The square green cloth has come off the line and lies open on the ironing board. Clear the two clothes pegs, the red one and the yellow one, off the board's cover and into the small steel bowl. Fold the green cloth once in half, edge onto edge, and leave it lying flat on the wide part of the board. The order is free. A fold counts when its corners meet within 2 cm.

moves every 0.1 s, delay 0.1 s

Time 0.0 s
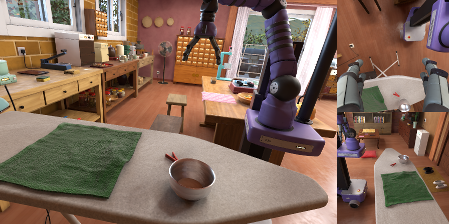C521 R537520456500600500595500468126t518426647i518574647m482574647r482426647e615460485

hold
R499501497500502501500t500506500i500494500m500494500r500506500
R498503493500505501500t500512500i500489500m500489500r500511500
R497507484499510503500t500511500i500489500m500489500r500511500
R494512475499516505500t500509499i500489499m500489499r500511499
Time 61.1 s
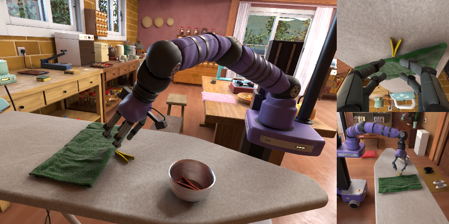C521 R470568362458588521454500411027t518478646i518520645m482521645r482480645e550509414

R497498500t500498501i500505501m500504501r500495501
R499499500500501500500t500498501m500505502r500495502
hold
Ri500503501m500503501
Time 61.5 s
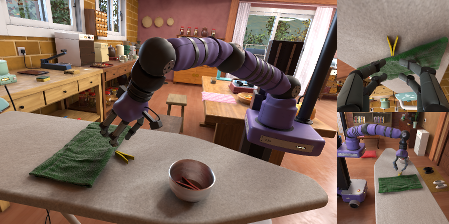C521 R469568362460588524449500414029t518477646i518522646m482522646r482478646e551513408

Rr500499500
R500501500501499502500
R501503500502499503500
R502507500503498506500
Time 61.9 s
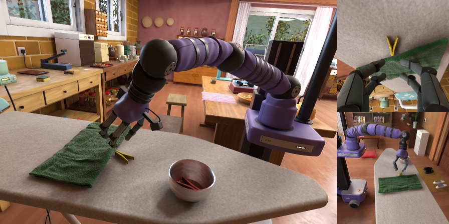C521 R469568361458587525450500414032t518476646i518524646m482524647r482476647e551513408

R502510500504497509500
R502510500505497509500
R502511499504497508500e498500505
R502512499502498505500
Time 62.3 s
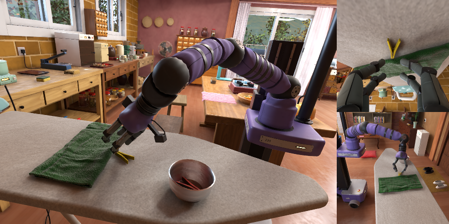C521 R470573361446579528454500411032t518476646i518524646m482524647r482476647e550510411

R501512500501499502500
R500511500
R500510500
R500506501
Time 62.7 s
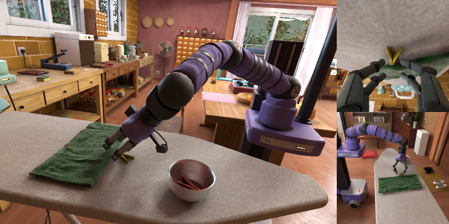C521 R470578361444578529454500411032t518476646i518524646m482524647r482476647e550512411

hold
hold
Rt500502500i500498500m500497500r500503500
Rt500505500i500495500m500495500r500505500
hold
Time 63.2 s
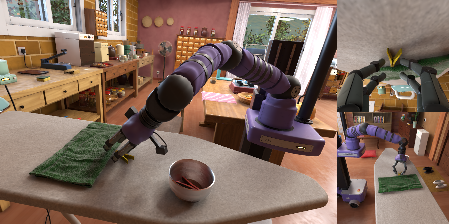C521 R470578361444578529454500411031t518477647i518524646m482523647r482477647e549512412

Rt500505500m500495500r500505500
Rt500505500i500495500m500495500r500505500
Rt500505500i500495500m500495500r500505500
Rt500505500i500495500m500495500r500505500
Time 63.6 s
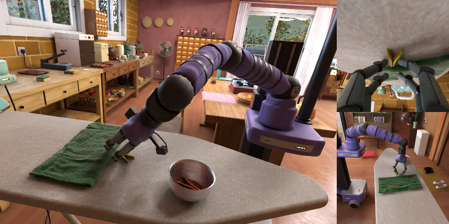C521 R470578361444578529454500411020t518483647i518519647m482517647r482483647e549512412

Rt500505500i500495500m500495500r500505500
Rt500505500i500495500m500495500r500505500
Rt500499500i500499500m500495500r500505500
Rt500499500m500495500r500505500
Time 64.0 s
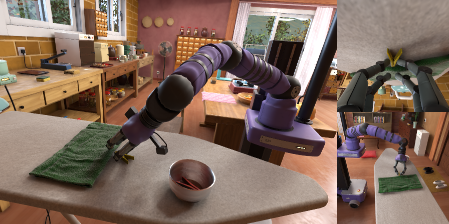C521 R470578361444578528454500411014t518487647i518517647m482510647r482489647e550512412

Ri500500499m500495500r500505500
Rm500495500r500505500
Rt500505498i500493498m500496498r500504498
Rt500508497i500488496m500492495r500508495
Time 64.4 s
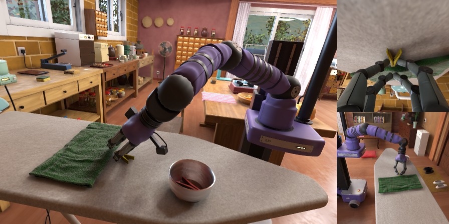C521 R470578361444578529454500411015t518486647i518518647m482507647r482493647e550512412

Rt500510496i500485495m500488493r500512493
hold
hold
R500495500
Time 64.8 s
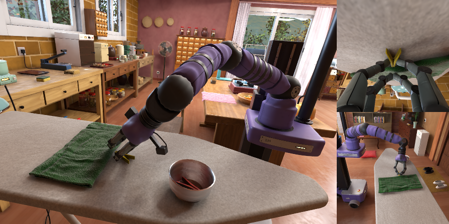C521 R470579361444578529454500411011t518488646i518515646m482506645r482494645e549512412

R500487500
R501475499t500507497i500491497m500493497r500507497
R504466498t500504499i500494499m500497499r500503499
R514462492500498501500
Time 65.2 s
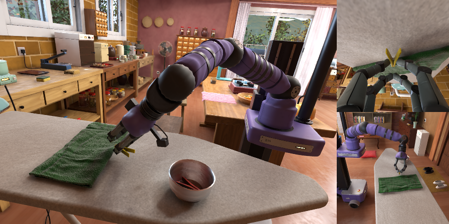C521 R471569361444578529454500411012t518488647i518516647m482506646r482494646e551508412

R525465485501496502500i500494498
R534477480501495502500m500496498r500504498
R540490476501494502500
R543497475501493503500
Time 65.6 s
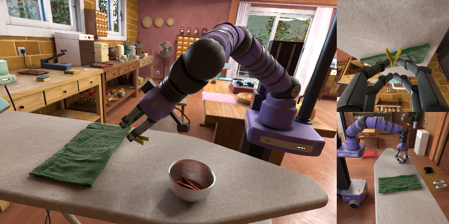C521 R482559354440576526460500408012t518487647i518516647m482506646r482494646e555500412

R544499474501493503500
R543500475501493503500
R542501475501494502500
R539502477501495502500
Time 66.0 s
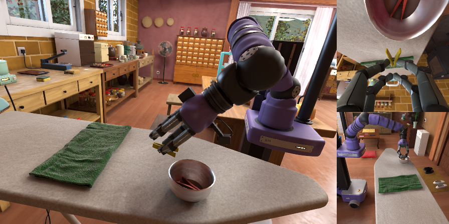C521 R501558342434572520471500404012t518487647i518516647m482506646r482494646e560494409

R533503480501496502500
R523503487501497501500
R514503493500498500500
R506502497
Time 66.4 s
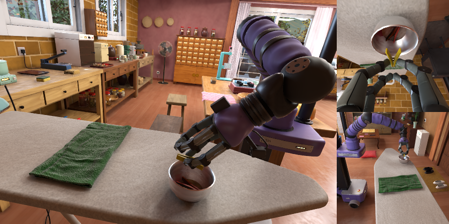C521 R514559334431570517476500403012t518487647i518516647m482506646r482494646e565493403

hold
R500500500
hold
R500500500
R500505500
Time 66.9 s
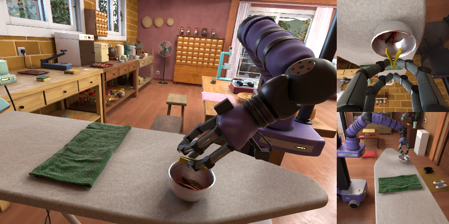C521 R515560334431571517476500403012t518487647i518516647m482506646r482494646e565493403

R500512500
R500517499
R500519499
R500517500
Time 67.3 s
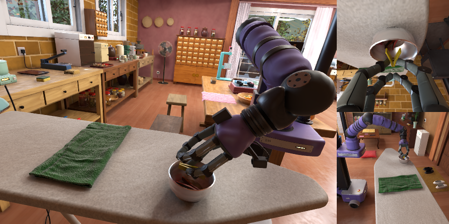C521 R515567333431571517476500403012t518487647i518516647m482506646r482494646e563496402

R500514500i500495499m500497499r500503499
Rt500501500i500498500m500499500r500501500
R501502500t500499500i500501500m500501500r500499500
Rt500498500m500501500r500499500
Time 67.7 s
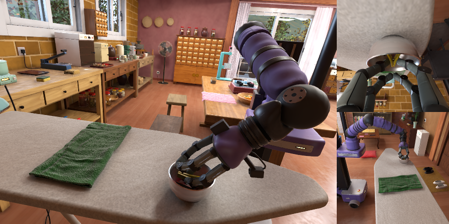C521 R515570333431571517476500403014t518487647i518516647m482507646r482493646e563498401

R500500500t500498500i500502500m500502500r500498500
Rt500498500i500503500m500503500r500497500
Rt500496500i500505500m500507500r500493500
Rt500497499i500502499m500508500r500492500
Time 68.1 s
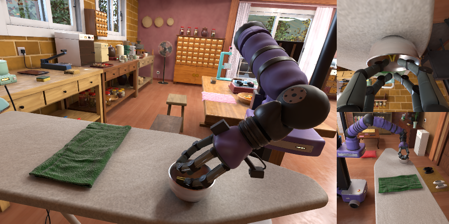C521 R515571333431571517476500403018t518484647i518519647m482509646r482491646e563498401

Rt500499499i500499499
Ri500497500m500504501
hold
Rr500499500
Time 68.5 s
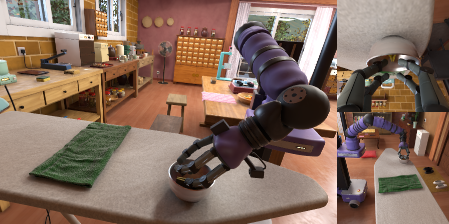C521 R515571333431571517476500403020t518482646i518519647m482516647r482484646e563498401

Rm500501500
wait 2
R500494500
R500488500
R500478500
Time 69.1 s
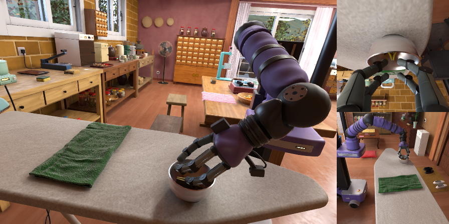C521 R515569333431571517476500403019t518482646i518518647m482518647r482483646e563497401

R502469501t500497501i500503500m500503500r500496501
R509463506500500499500t500491501i500509500m500509500r500491501
R517462511500500497500t500486500i500514500m500514500r500486500
R528470516499500495500t500483500i500517500m500517500r500483500
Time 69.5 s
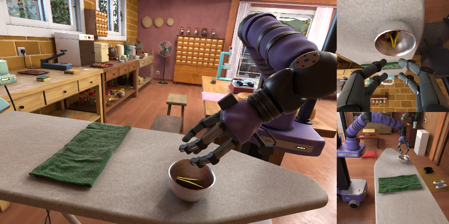C521 R519553336433572516477500403035t518474647i518525647m482525647r482476647e566488406

R536480520498500494500i500513500m500513500r500486500
R538484522499501494500
R538485523499501494500r500496500
R534487520499500494500
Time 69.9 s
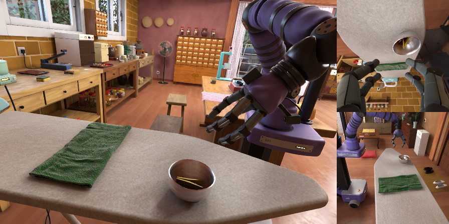C521 R533546343438577515476500403058t518463647i518537647m482537647r482463647e570480414

R529489517499500494500
R520493512
R512495507500501498500
R506498503
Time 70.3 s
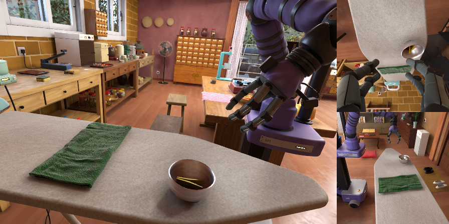C521 R545542350443581513477500403059t518462647i518538647m482537647r482462647e574472422

R502500501500500499500
hold
hold
hold
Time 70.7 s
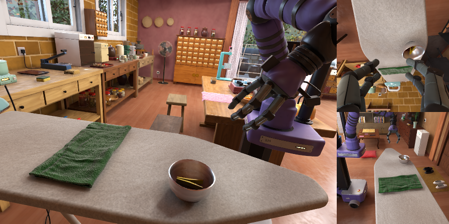C521 R546542350444582514477500403059t518462647i518538647m482537647r482462647e575472423

hold
hold
hold
hold
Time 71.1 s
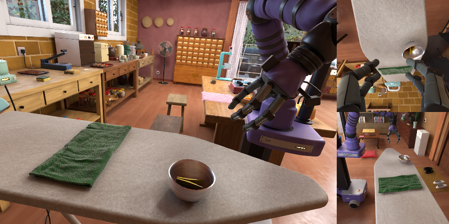C521 R546542350444582514477500403059t518462647i518538647m482537647r482462647e575472423

hold
hold
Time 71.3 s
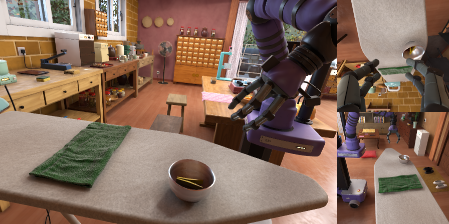C521 R546542350444582514477500403059t518462647i518538647m482537647r482462647e575472423

hold
R500499500
done
